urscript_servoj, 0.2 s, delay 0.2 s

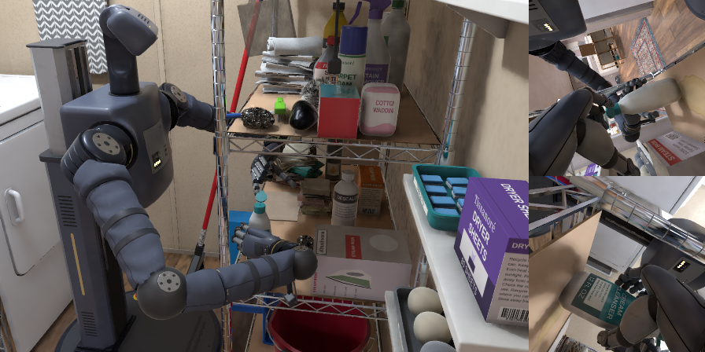R joints 50 39 -67 86 -41 89 2, 398 -48 710, -9 97 -24, -100 -9 0, 77, tips 15 1 124, 21 92 125, 4 93 125, -13 95 122, -27 89 109. L joints 41 56 -45 122 118 -52 -126, 424 60 811, 54 -72 -44, 80 60 0, 71, tips 15 13 123, 15 -104 124, 6 -43 74, -10 -40 66, -22 -39 59. Torso joints 483. Camera 551 -1037 1347, -13 90 -41, 99 15 1
servoj([0.8646, 0.6763, -1.1630, 1.5000, -0.7227, 1.5606, 0.0399]) # right
rq_move(51) # right
set_thumb([0.015, 0.001, 0.124]) # right
set_index([0.021, 0.092, 0.125]) # right
set_middle([0.004, 0.093, 0.125]) # right
set_ring([-0.013, 0.095, 0.122]) # right
set_little([-0.027, 0.089, 0.109]) # right
servoj([0.7137, 0.9697, -0.7930, 2.1282, 2.0643, -0.9102, -2.1953]) # left
rq_move(66) # left
set_thumb([0.015, 0.013, 0.123]) # left
set_index([0.015, -0.104, 0.124]) # left
set_middle([0.006, -0.043, 0.074]) # left
set_ring([-0.010, -0.040, 0.066]) # left
set_little([-0.022, -0.039, 0.059]) # left
set_torso([0.483])

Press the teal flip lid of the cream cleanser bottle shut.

servoj([0.8656, 0.6758, -1.1628, 1.4981, -0.7218, 1.5619, 0.0396]) # right
rq_move(120) # right
set_thumb([0.015, 0.011, 0.124]) # right
set_index([0.021, 0.085, 0.125]) # right
set_middle([0.004, 0.085, 0.125]) # right
set_ring([-0.013, 0.087, 0.122]) # right
set_little([-0.027, 0.079, 0.109]) # right
servoj([0.7335, 0.9291, -0.8091, 2.0922, 2.0415, -0.9177, -2.1876]) # left
set_thumb([0.015, 0.012, 0.123]) # left
set_index([0.015, -0.106, 0.124]) # left
set_little([-0.021, -0.040, 0.059]) # left
